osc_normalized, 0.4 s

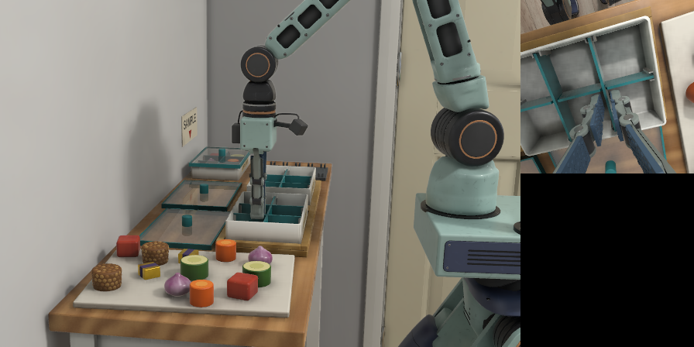R 423 6 68, 0 0 -100, 6 100 0, 13. Base. Camera 333 1313 459, 6 -97 -24, -100 -7 1

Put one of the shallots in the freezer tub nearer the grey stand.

[-0.030, 0.279, 0.220, 0.011, 0.007, -0.002, 0.21, 0.000, 0.000, 0.000]
